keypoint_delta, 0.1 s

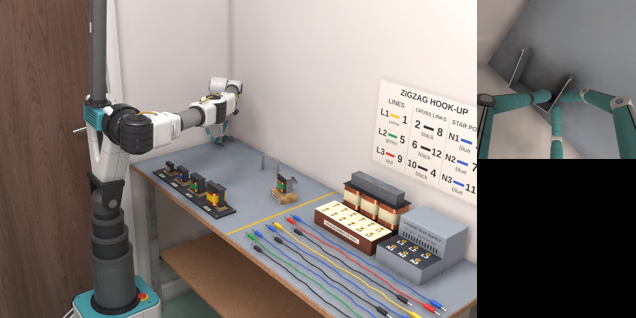R -95 1012 2412, -3 97 26, -64 18 -75, 13, tips 0 -15 198, 10 6 198, -10 6 198. Base. Camera 1837, 0 42 91, 100 0 0

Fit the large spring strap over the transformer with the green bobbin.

R500500500503500503498501497t500500501i504502501m496502501
